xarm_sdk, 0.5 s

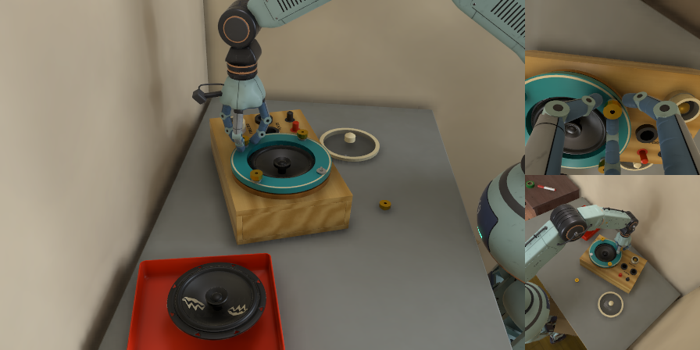R 617 44 132, 0 0 -100, 10 -100 0, 31, tips 0 -24 147, 21 12 147, -20 12 147. Base. Camera 318 918 688, 23 -78 -58, -96 -28 1
arm.set_servo_cartesian([617.1, 44.1, 132.1, -179.8, 0.0, 5.5])
arm.set_gripper_position(188)
arm.move_thumb(0.0, -24.2, 147.1)
arm.move_index(20.7, 11.7, 146.8)
arm.move_middle(-20.1, 11.6, 146.8)
base.move(0.0, 0.0, 0.0)

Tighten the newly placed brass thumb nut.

arm.set_servo_cartesian([616.9, 44.5, 132.1, -179.9, 0.0, 71.7])
arm.set_gripper_position(185)
arm.move_thumb(0.0, -23.9, 147.1)
arm.move_index(21.2, 12.1, 146.9)
arm.move_middle(-20.2, 12.4, 146.9)
base.move(0.0, -0.1, 0.0)
